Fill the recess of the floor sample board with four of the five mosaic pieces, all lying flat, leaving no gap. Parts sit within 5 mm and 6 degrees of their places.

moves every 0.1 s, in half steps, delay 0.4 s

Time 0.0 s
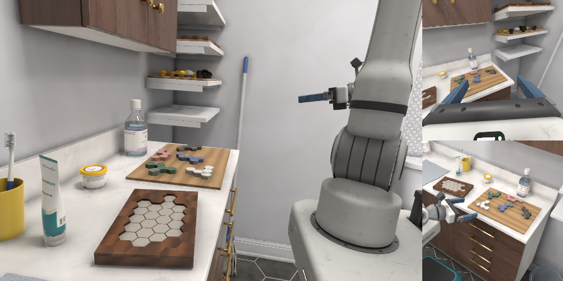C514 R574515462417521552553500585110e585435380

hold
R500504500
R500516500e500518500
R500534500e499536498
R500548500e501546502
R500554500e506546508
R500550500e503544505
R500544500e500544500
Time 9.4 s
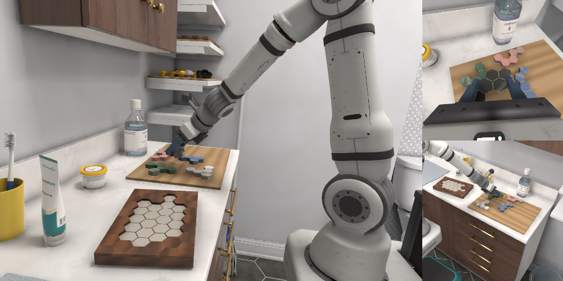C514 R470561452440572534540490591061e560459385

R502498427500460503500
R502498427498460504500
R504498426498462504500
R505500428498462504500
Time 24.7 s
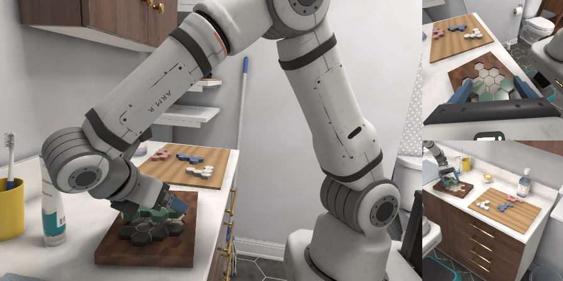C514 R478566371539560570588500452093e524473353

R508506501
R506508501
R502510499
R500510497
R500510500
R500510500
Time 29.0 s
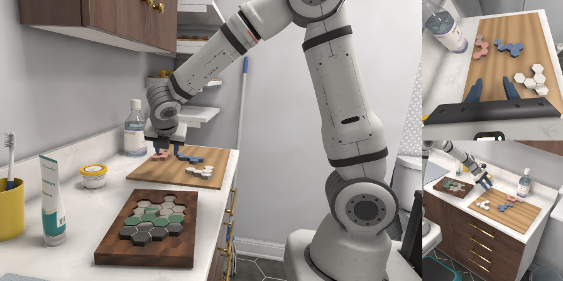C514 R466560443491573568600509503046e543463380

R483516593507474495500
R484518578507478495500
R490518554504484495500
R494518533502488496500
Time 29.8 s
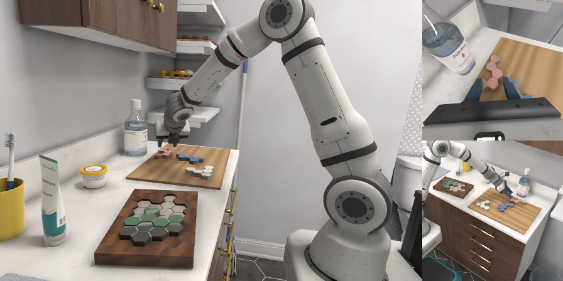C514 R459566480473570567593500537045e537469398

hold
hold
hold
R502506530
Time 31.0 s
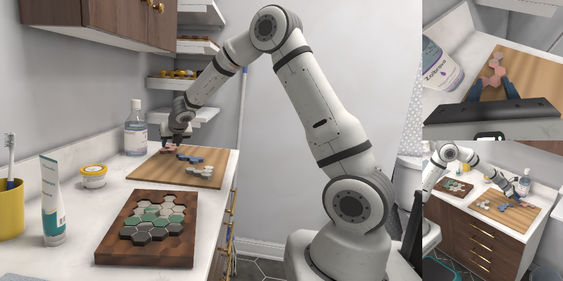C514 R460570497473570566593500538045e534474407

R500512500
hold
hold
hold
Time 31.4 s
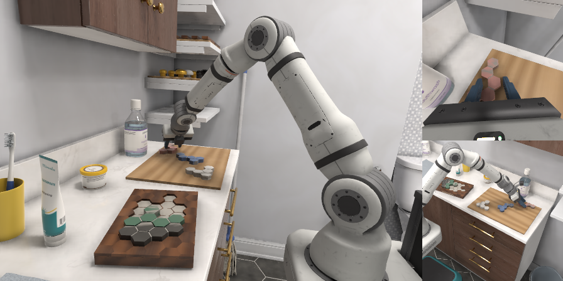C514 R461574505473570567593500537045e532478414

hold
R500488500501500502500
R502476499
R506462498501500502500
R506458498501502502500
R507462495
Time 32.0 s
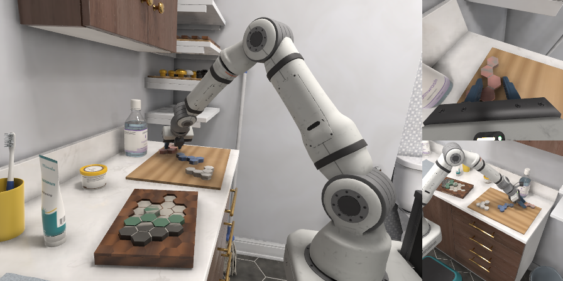C514 R461575505473570567593500537045e531479414

R507476493
R507494495499500498500
R503508500498500497500
R501512502
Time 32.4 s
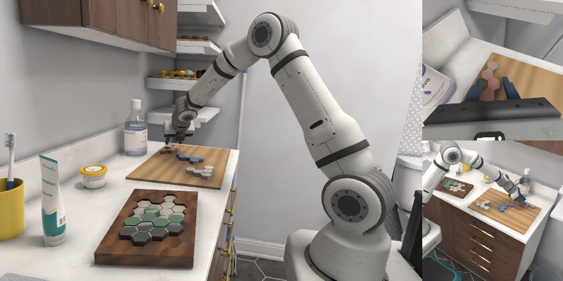C514 R462568505473569567593501537045e534476412

R500506500
hold
hold
hold
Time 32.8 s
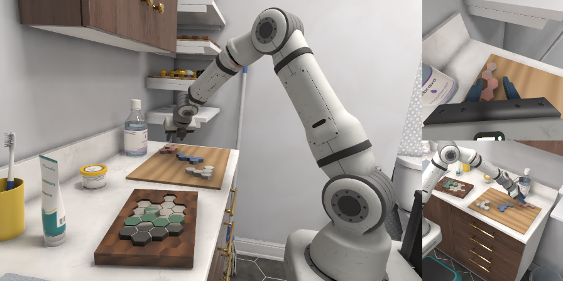C514 R463566504474569567593500536045e535475410

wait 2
R494516512
R488530521
R490536517
R496528508
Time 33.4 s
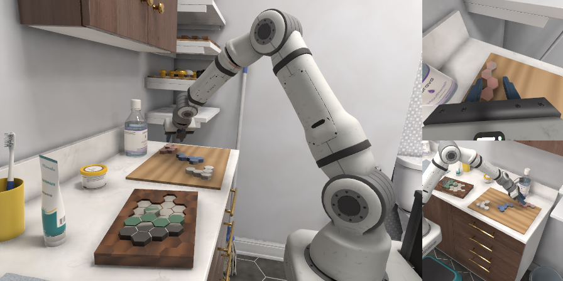C514 R463567504474570567593500536045e535475411

R500516500
R500512500
hold
hold
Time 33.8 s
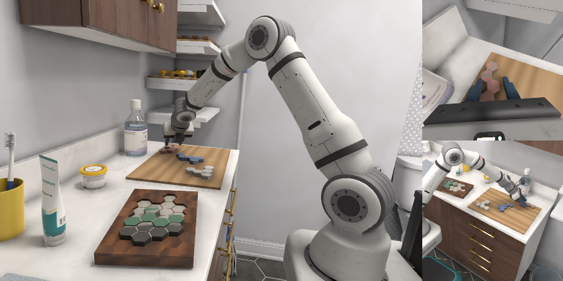C514 R461572507474570567593500536045e532479414

hold
R500500500500500500473
hold
hold
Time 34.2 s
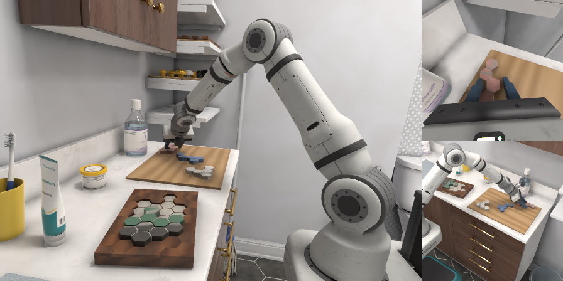C514 R461575507474570567593500536045e531480415

hold
hold
hold
hold
hold
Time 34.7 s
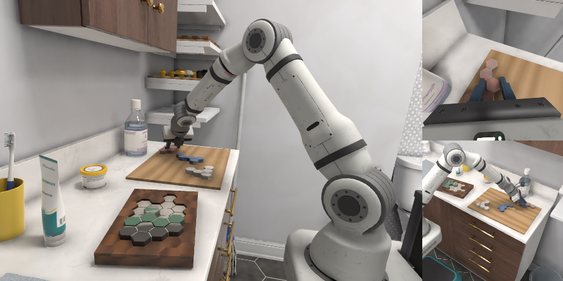C514 R461575507474570567593500536030e531480415

R503480493501500502500
R504462482502498503500
R509454454
R514462426
R516470405497500500500
R519476396494502499500
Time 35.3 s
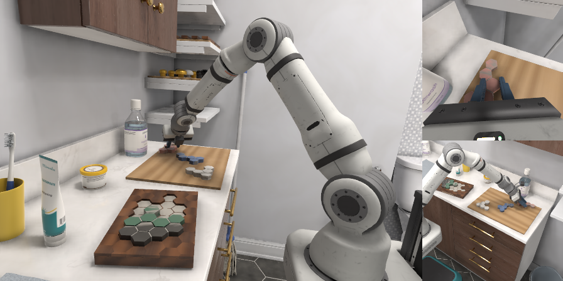C514 R461573506473569567593500537029e531479414

R519482393494502499500
R518486391494502499500
R520490390
R520492390494502499500
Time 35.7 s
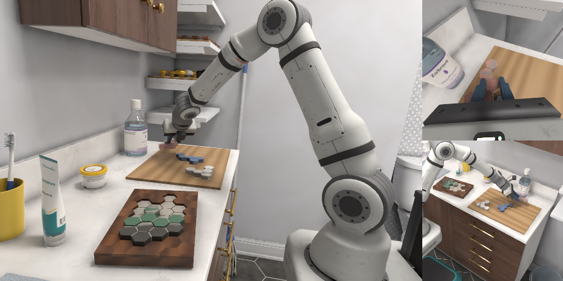C514 R464565490472569567593501537029e537471404

R519494388
R519494388497500500500
R520496390
R520498390498498501500
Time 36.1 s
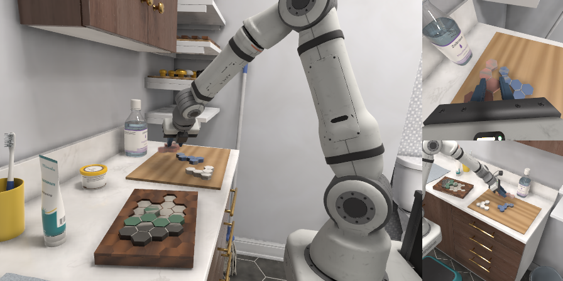C514 R468562467473571565593502536029e545464391

R520498390498496501500
R520498390498496501500
R520500390498494501500
R518504391500492500500
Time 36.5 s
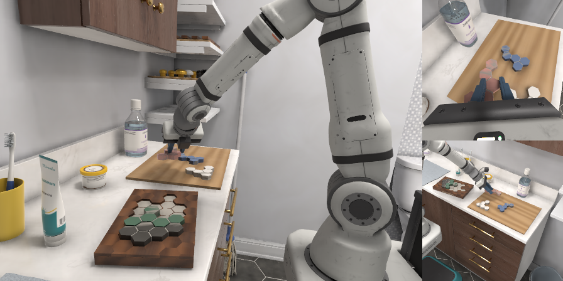C514 R473561444474572564593502536029e553460380

R518504391501492502500
R517506390501490502500
R519506388501488502500
R519510393503488500500
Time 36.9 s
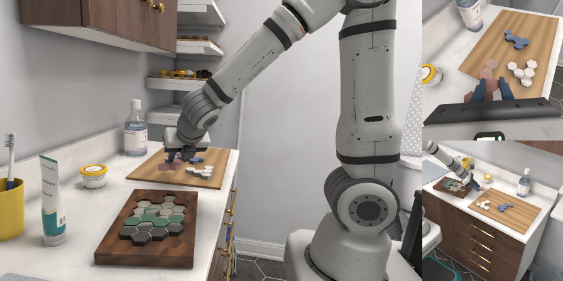C514 R477561421471572563592503539029e562457373

R517512404503488500500
R512516420503490498500
R508516443502492496500
R505516462502494496500
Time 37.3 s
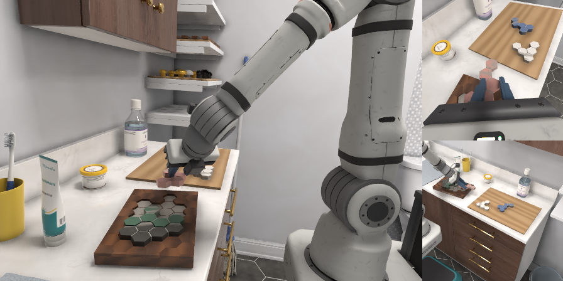C514 R481562399465571562589504546029e568457369

R503510483
R501506494
hold
hold
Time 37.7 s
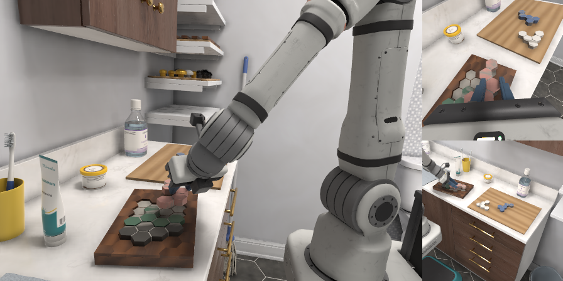C514 R484565384462570561585501552029e568457367

hold
hold
hold
R500500500
R497504500
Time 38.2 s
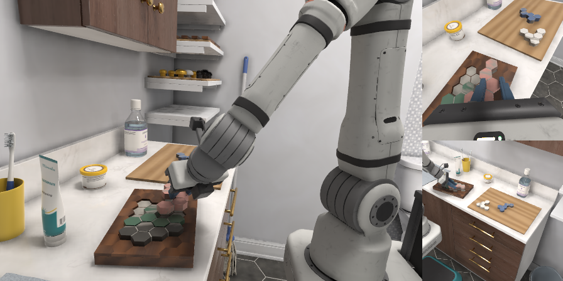C514 R484567382462570561585500553029e566457366

R496508501
R497510500
R500510500
R500510500
R500510500
R500510500
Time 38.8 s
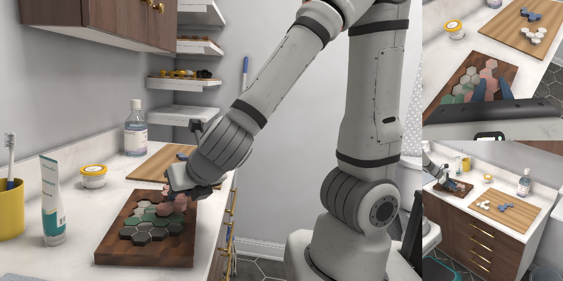C514 R483568383462570561585500553029e565457366

R502510499
R500510500
R500506500
R500502500
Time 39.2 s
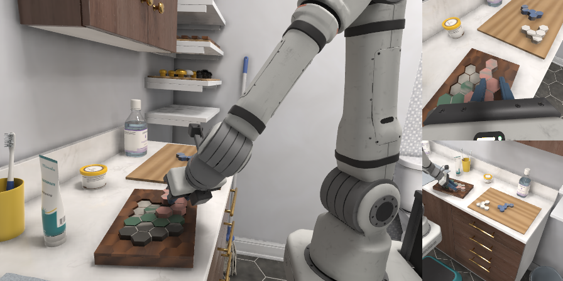C514 R483570383462570561585500553029e562457365

hold
hold
R500500500500500500512
hold
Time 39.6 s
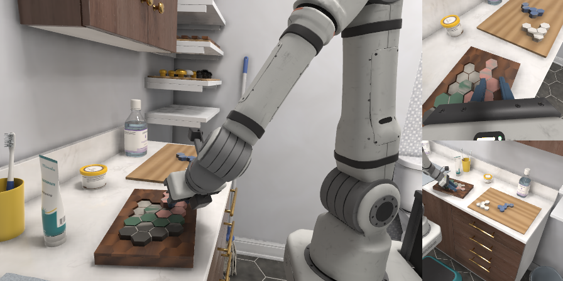C514 R484572383462570561585500553029e560458364

hold
hold
hold
hold
R501480504499502506500
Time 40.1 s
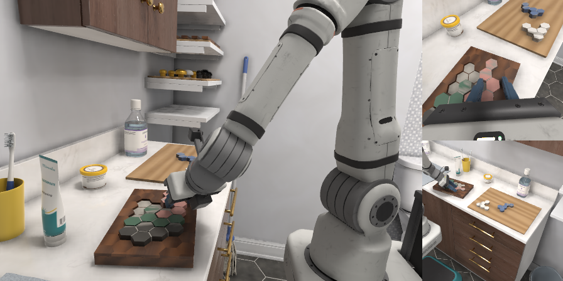C514 R484572383462570561585500553041e560458364

R504460512497504512500
R513450540493510515500
R520454569494518512505
R525466593495522506500
R527480603496522501500
R529492609495518493500
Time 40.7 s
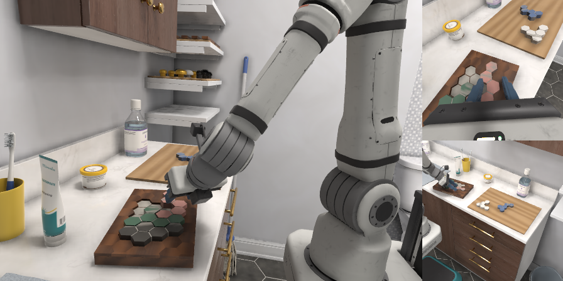C514 R484568384460569561586504552041e565457366

R530498611493514490500
R529504609492508489500
R530510607491502487500
R526518595492496486500
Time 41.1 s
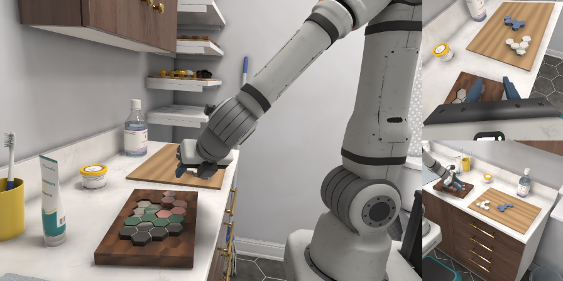C514 R488561401465570563591511539046e576456370

R521522578493492487500
R514524551493492490500
R509522530494494492500
R504514512498496494500
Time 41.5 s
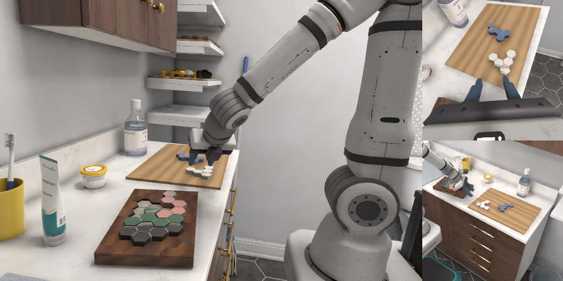C514 R494562424474576560594506533046e577456370

R501506504
hold
hold
hold
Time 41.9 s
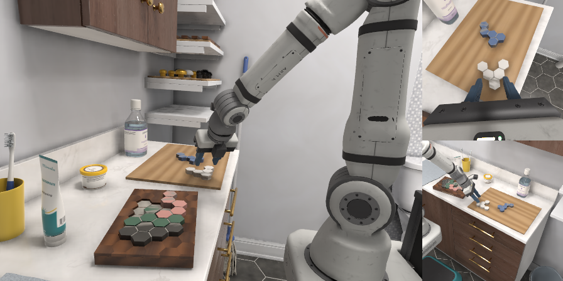C514 R497566436477581554593501538046e572456372

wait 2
R500516500
R498532501
R498536501
R500528500
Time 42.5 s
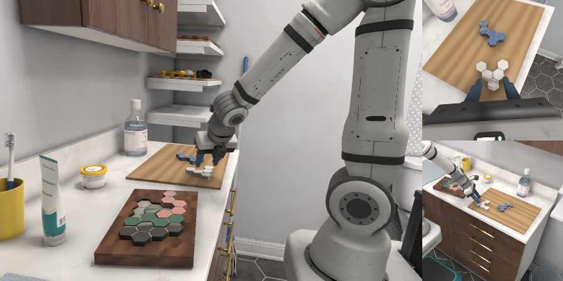C514 R497567436477581554592500538046e571456373

R502518499
R500512500
hold
hold
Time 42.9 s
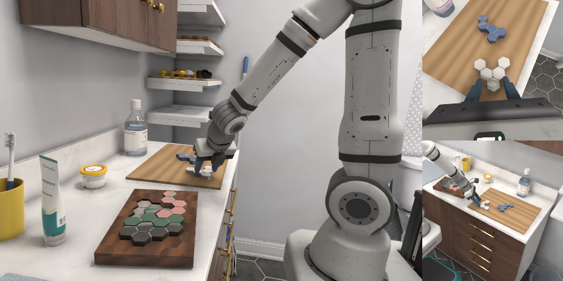C514 R497573437478581554592500538046e567457375

hold
R501500502500500500473
hold
R500500500
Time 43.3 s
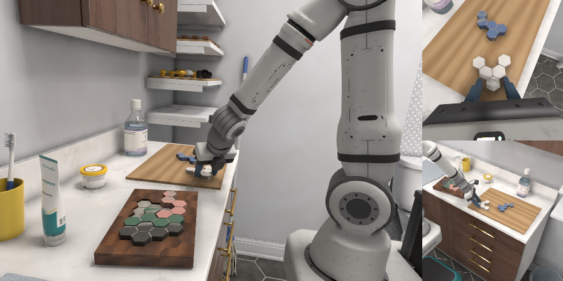C514 R497575437477581554592500538046e564457376

hold
hold
hold
hold
hold
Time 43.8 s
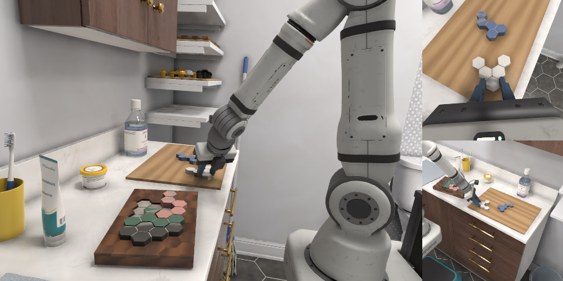C514 R497575437477581554592500538030e564457376

R497482500502498503500
R495468496503492508500
R489462491504482509500
R482468488505474507500
R478476486505468504500
R477480485506464501500
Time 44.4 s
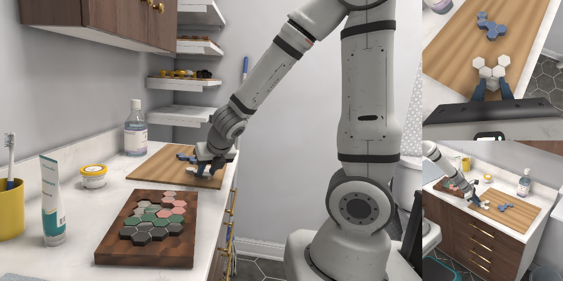C514 R497575437477581554592500538029e565457376

R476484483506464501500
R476488483504464499500
R476490483504464499500
R477488482504464499500
